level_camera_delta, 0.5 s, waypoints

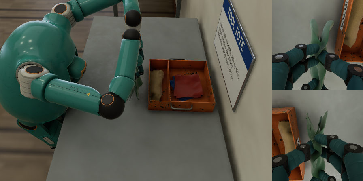R -18 829 903, 0 99 12, -100 0 4, 0, tips 0 -8 145, 12 4 146, -12 4 147. L -15 828 990, 0 99 -13, 100 0 -5, 0, tips 0 8 145, 12 -5 144, -12 -4 146. Base. Camera 1022, 0 71 70, 100 0 0

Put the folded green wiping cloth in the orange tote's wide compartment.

R500500500t500530481i500478487m500475485 L500500500500500500500t500472482i500519490m500522487 B507563499
